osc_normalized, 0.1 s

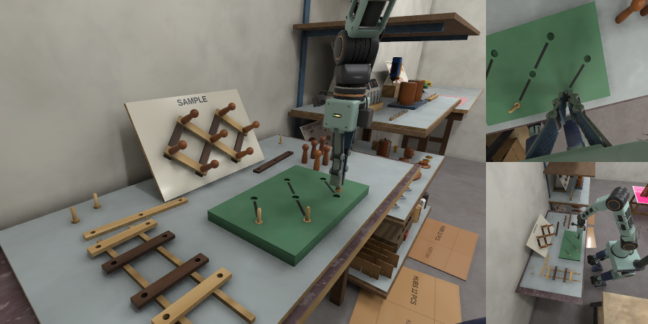R 348 -244 805, 0 0 -100, -20 -98 0, 6. Base. Camera 242 387 1073, 46 -81 -36, -87 -50 0

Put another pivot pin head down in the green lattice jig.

[0.003, 0.003, -0.005, 0.000, 0.000, 0.000, 1.00, 0.000, 0.000, 0.000]
